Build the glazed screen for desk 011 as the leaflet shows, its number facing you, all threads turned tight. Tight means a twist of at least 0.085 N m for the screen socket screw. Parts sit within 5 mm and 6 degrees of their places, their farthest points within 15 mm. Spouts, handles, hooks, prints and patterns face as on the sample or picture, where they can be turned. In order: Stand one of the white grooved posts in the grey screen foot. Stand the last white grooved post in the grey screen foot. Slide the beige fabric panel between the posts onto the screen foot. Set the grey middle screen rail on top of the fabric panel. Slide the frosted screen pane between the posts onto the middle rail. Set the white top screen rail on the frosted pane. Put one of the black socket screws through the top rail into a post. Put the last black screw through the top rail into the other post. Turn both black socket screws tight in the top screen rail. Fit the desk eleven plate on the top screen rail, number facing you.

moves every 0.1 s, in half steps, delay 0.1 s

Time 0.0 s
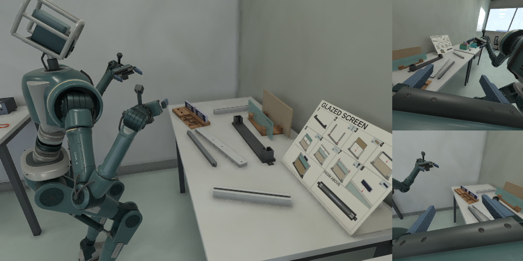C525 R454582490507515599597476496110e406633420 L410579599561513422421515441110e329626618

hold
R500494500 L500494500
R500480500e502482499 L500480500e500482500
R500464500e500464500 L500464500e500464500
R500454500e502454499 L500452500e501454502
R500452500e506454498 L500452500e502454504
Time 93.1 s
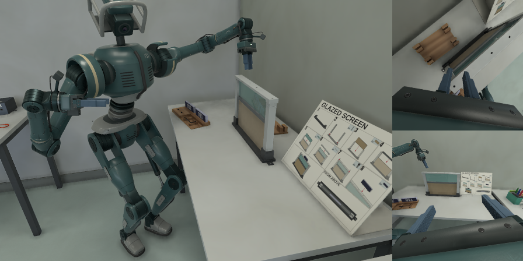C525 R424568457596515523526476407110e343618482 L564572580506595471435482426026e513547647

B529469560
B531467565
B533466568
B534465570
B535464571
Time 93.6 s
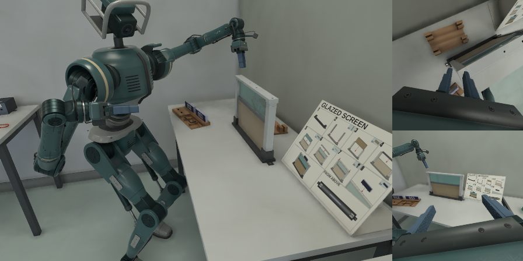C525 R451568440588515545548476415110e366618445 L558572592513595473454482413026e493547646

B535464572
B535465572
B534465570
B533466568
B532467565
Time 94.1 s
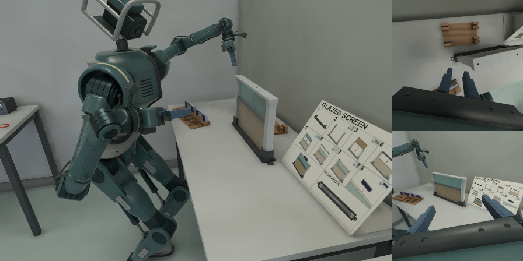C525 R486568429572515567569476431110e403618411 L549572604520595478479482404026e472547639

B530469561
B527471557
B525474552
B522477546
B519480539
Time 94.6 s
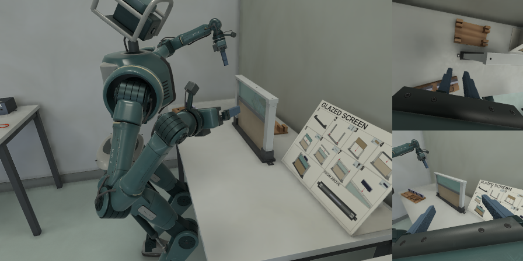C525 R517568427555515582582476449110e440618391 L538572612524595483501482402026e456547628

B515483533
B511487526
B508491518
B505495510
hold
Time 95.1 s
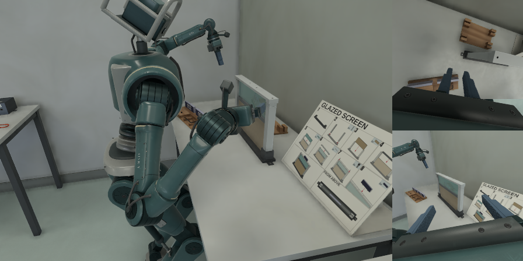C525 R533568430546515588588476459110e460618384 L533572616526595486512482402026e448547622

hold
hold
hold
hold
L495534509497490503500
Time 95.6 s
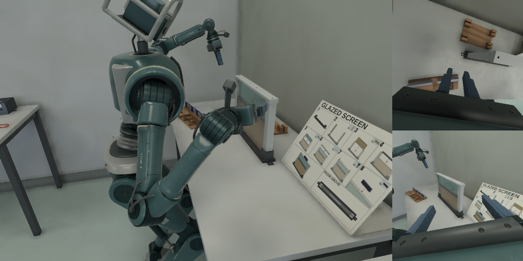C525 R533568430545515588588476459110e461618384 L532572616526596486513482403026e448547622

L490568517496478506500
L486592523495470509500
L481602523493466509500
L474606526491464510500
L469604525494462511500
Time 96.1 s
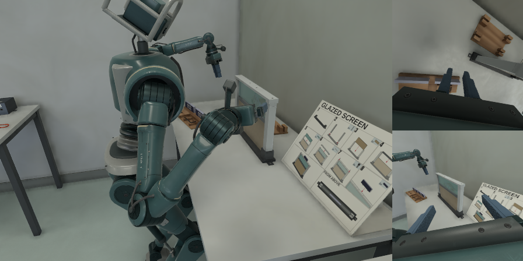C525 R533568430545515588588476459110e462618384 L529594621522597487537479410026e443553622

L461602527495460513500
L453598523495458513500
L441592524496454512500
L428582520499452513500
L412560516500452515500e437532483
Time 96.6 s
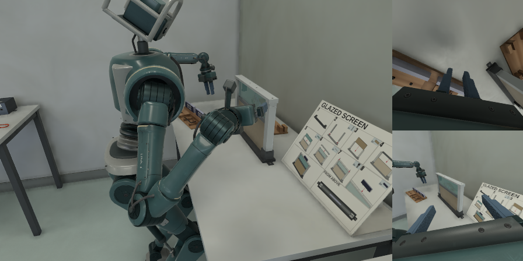C525 R533568430545515588588476459110e462618384 L515620627515598490572482433026e434559621

L398538514500454515500e421536476
L391518508501456513500e413538466
L387506505503460514500e412530460
L393500502505464513500e422528456
L399502502505466513500
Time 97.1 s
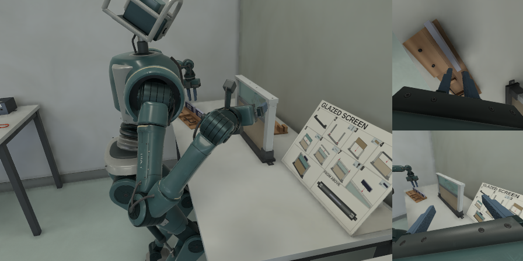C525 R533568430545515588588476459110e462618384 L487627630506600497594494468026e414568614

L424510503504474509500
L451518503502484506500
L478514500
L494506500501498502500
hold
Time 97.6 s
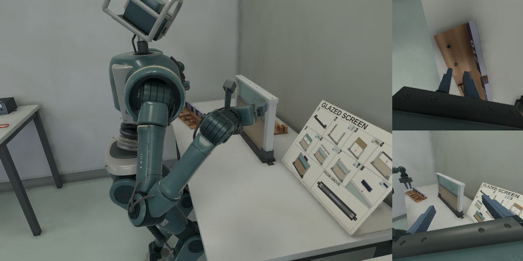C525 R533568430545515588588476459110e462618384 L472630630500600500599500484026e401570606

hold
L500500500
hold
L499512498
L497532497e498510496
L494546496
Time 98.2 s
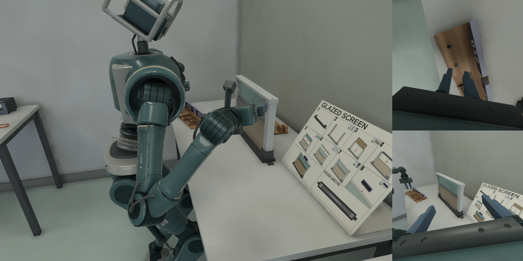C525 R533568430545515588588476459110e462618384 L472632630500600500599500484026e401570606

L496552495
L496548495
L498540496
L499526498
L500510500
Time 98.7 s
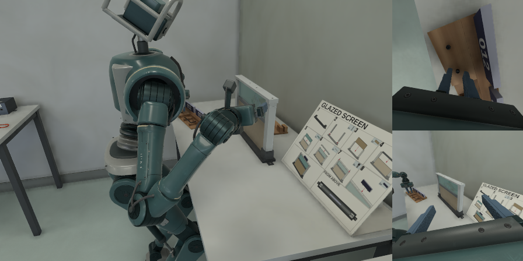C525 R533568430545515588588476459110e462618384 L471644629500600500599500484026e402571606

hold
L500500500
hold
L500504500
L500508500
L500510500
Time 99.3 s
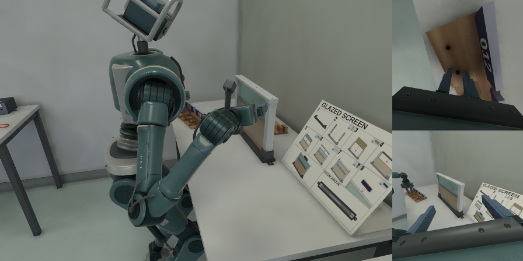C525 R533568430545515588588476459110e461618384 L471645629500600500599500484026e402571606

L500510500e502508499
L500510500
L500500500
hold
hold
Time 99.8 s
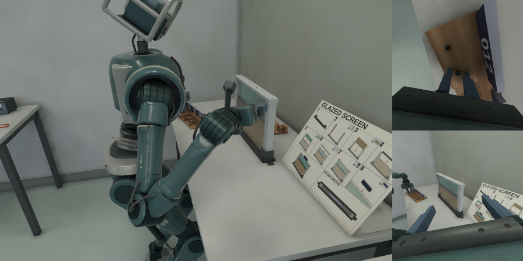C525 R533568430545515588588476459110e461618384 L471646629499600500599501484026e402572606

hold
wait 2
L501500502500500500474
L502498504
hold
hold
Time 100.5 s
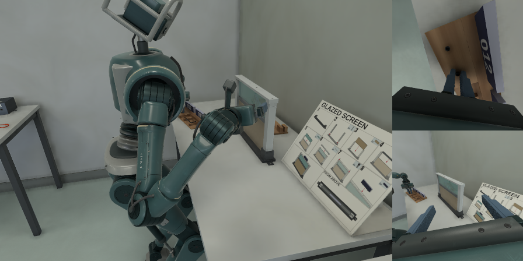C525 R533568430545515588588476459110e461618384 L471646629500600500599500484010e402572606

hold
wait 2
L500478500
L502456495
L516446476
L532448457498498501500
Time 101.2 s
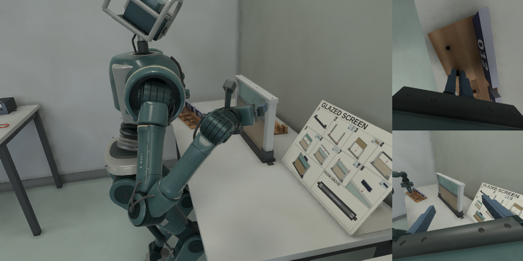C525 R533568430545515588588476459110e462618384 L471641629500600500599500484009e402571606

L548452437
L558456425498498501500e539494527
L563458421498496501500e552494533
L562462419498496501500e564484536
L562464419e576474538
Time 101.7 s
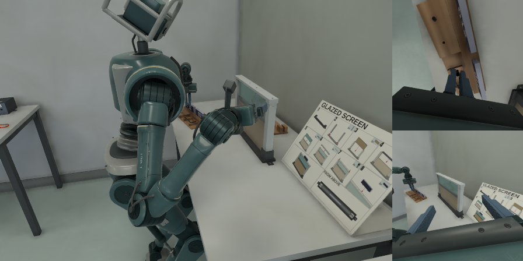C525 R533568430545515588588476459110e461618384 L483629614499600500599501486009e410569612

L561462417498498501500e584470537
L559460418498496501500e591468532
L557458418498496501500
L556456419
L556454419498498501500
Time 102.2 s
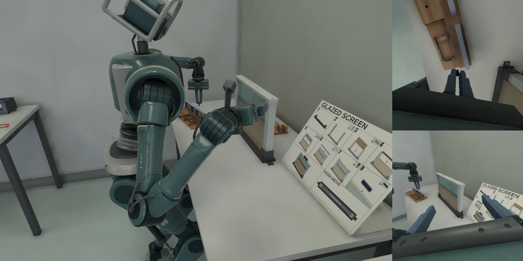C525 R533568430545515588588476459110e462618384 L501618590498600500599502489009e433560621

L555452417
L553452418
L551450419499498498500e598442482
L552448421
L552446421498498501500
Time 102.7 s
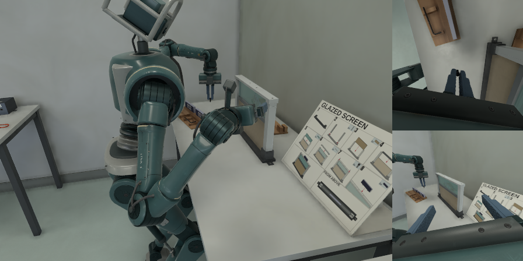C525 R533568430545515588588476459110e461618384 L515604568498600500600502491009e462545620

L549448419498498501500
L549448419
L551450419500498500500e579452440
L553450418e572452434
L553452418499498498500
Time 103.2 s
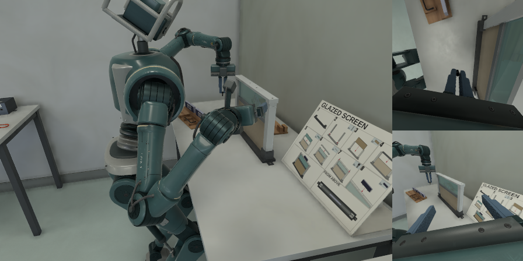C525 R533568430545515588588476459110e461618384 L529590546498600499600502493009e486532607

L553454418499496498500
L556458419499496498500
L559460418499496498500
L559464418499494498500
L561466417499494498500
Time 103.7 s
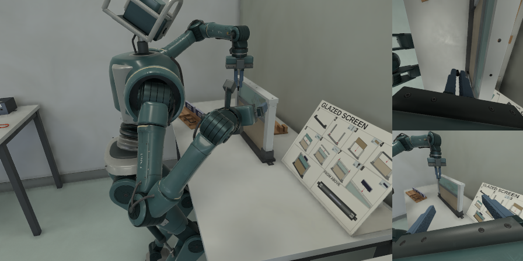C525 R533568430545515588588476459110e462618384 L545578524498600500600502496009e503523586

L561470417499494498500
L562476419501494497500
L563480421501494497500
L562488423499494498500
L557498427499494498500
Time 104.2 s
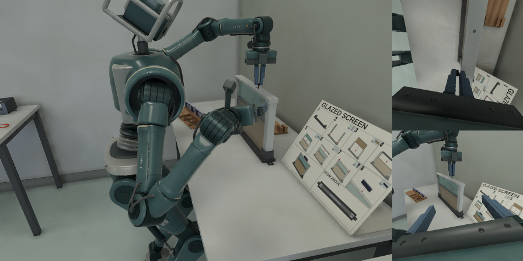C525 R533568430545515588588476459110e462618384 L561570501499600500600501502009e515521559

L542514449501494497500
L525526471
L513520488
hold
hold
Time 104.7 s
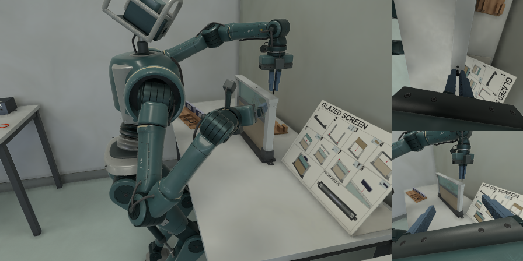C525 R533568430545515588588476459110e462618384 L571573489500600500600500506009e518526542

hold
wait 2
L499500503
hold
L501500502
hold
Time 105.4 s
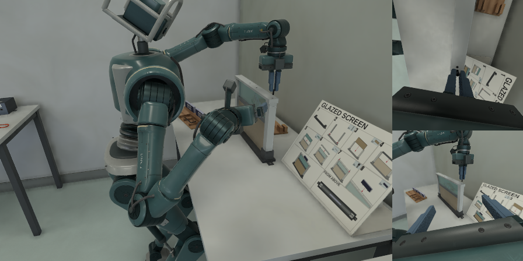C525 R533568430545515588588476459110e462618384 L571573489500600500600500506009e518526543

hold
L498506501
L497512503
L497512503
L499510503
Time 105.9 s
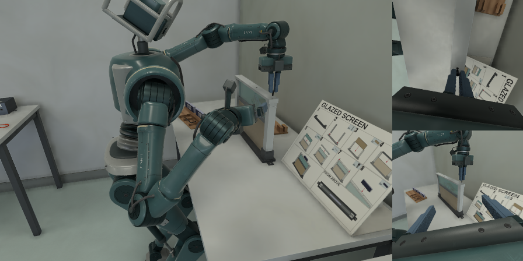C525 R533568430545515588588476459110e462618384 L570575490500600500600500505009e518526543

L500506500
hold
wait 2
L500502500
L500508500
L500512500
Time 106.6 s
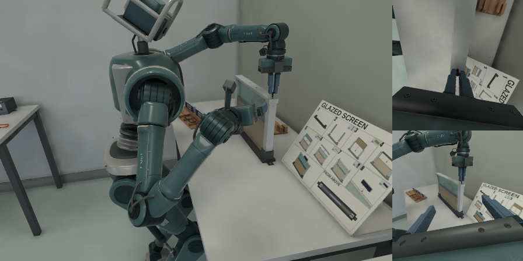C525 R533568430545515588588476459110e462618384 L570576490500600500600500506009e519526544

L498512501498500501500
L498512501
L500510500
L502510499
L500510500
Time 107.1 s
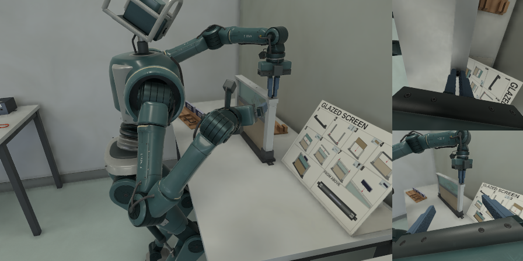C525 R533568430545515588588476459110e462618384 L570579490500600499600500506009e519528545

L500500500
hold
hold
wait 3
L499500498500500500513
hold
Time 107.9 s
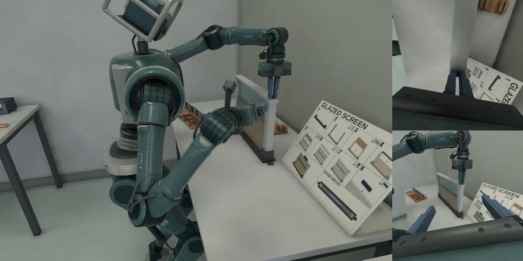C525 R533568430545515588588476459110e462618384 L570580490500600500600500506009e519528545

hold
hold
L499496503
L494476507497498499500
L489456515496496500504
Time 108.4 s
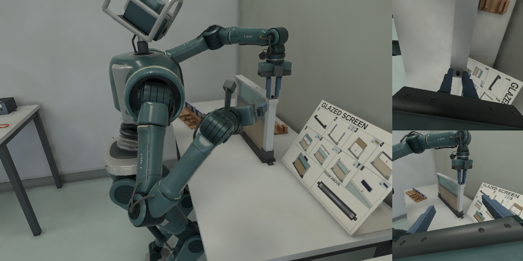C525 R533568430545515588588476459110e462618384 L570580490500600500600500506022e519528545

L469462541487492501500
L448482569479486502500
L438498581476484503500
L438508581474484504500
L439514579474484504500
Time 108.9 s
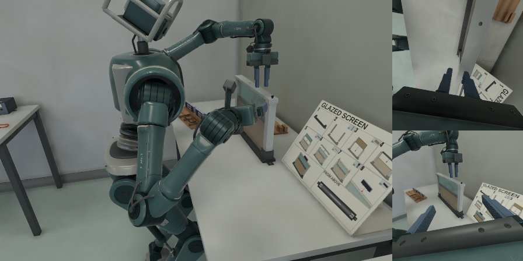C525 R533568430545515588588476459110e462618384 L560573503500599486599502515026e513524569

L438518581476484505500
L438524581479484506500
L439526583481484506500
L441530584483486505500
L441532584484486504500
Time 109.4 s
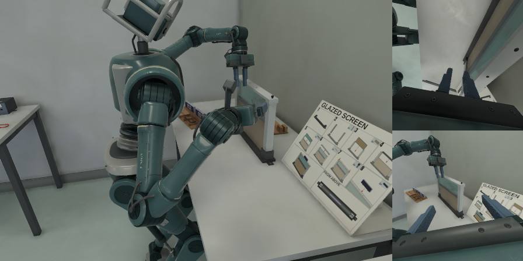C525 R533568430545515588588476459110e462618384 L544578524501594465595510529026e495532601

L443536584489486505500
L446538585493486503500
L446542585495486504500
L448544584497486503500
L450548585499488503500
